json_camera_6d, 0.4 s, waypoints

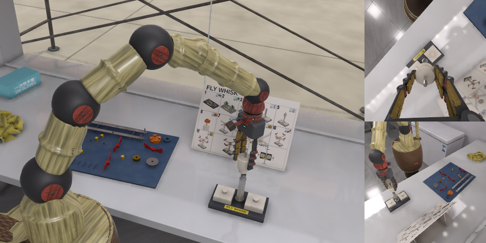R 221 133 1392, -4 83 56, -48 -51 72, 52. Base. Camera 1094, 4 -83 -55
{"arm": {"position": [0.221, 0.133, 1.392], "rotation": [-0.878, 0.239, -0.415, -0.477, -0.506, 0.719], "gripper": 0.052}, "base": [0.000, 0.000, 0.000]}

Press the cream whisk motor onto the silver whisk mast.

{"arm": {"position": [0.225, 0.138, 1.393], "rotation": [-0.878, 0.245, -0.411, -0.477, -0.505, 0.719], "gripper": 0.041}, "base": [0.000, 0.000, 0.000]}
